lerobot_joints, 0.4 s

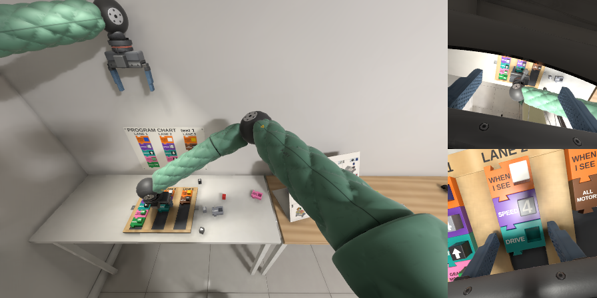R joints 87 -10 -120 92 -109 65 -69, 573 322 34, 22 0 -98, 0 -100 0, 70. L joints 121 55 -104 100 109 -98 44, 756 352 575, 0 0 -100, 0 -100 0, 110. Torso joints 750. Camera 151 8 760, 77 0 -63, 0 -100 1
{"right_j1.pos": 86.6, "right_j2.pos": -10.4, "right_j3.pos": -119.9, "right_j4.pos": 92.2, "right_j5.pos": -109.1, "right_j6.pos": 64.7, "right_j7.pos": -68.8, "right_grip.pos": 64, "left_j1.pos": 121.4, "left_j2.pos": 54.9, "left_j3.pos": -104.5, "left_j4.pos": 100.3, "left_j5.pos": 109.0, "left_j6.pos": -98.0, "left_j7.pos": 44.5, "left_grip.pos": 100, "t1.pos": 750.4}

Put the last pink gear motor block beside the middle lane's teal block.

{"right_j1.pos": 89.1, "right_j2.pos": -7.0, "right_j3.pos": -118.9, "right_j4.pos": 96.8, "right_j5.pos": -108.4, "right_j6.pos": 65.7, "right_j7.pos": -67.4, "right_grip.pos": 64, "left_j1.pos": 121.4, "left_j2.pos": 54.8, "left_j3.pos": -104.5, "left_j4.pos": 100.3, "left_j5.pos": 109.0, "left_j6.pos": -98.0, "left_j7.pos": 44.5, "left_grip.pos": 100, "t1.pos": 750.4}
